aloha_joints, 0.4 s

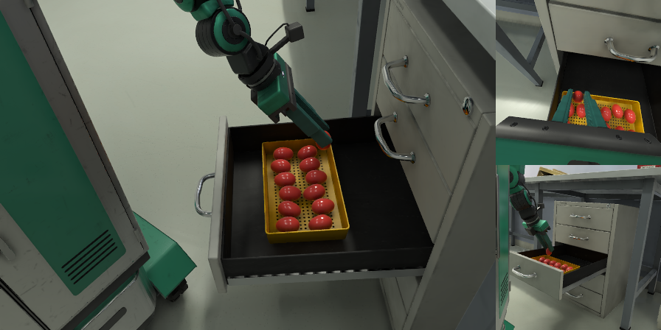R joints -77 88 8 90 32 -26 43, 479 546 327, 46 37 -81, 63 -77 0, 28. Camera 791 20 832, -51 52 -69, 77 63 -10
[-1.348, 1.537, 0.132, 1.563, 0.558, -0.448, 0.747, 0.22]

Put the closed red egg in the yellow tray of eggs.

[-1.349, 1.542, 0.133, 1.557, 0.558, -0.448, 0.747, 0.21]
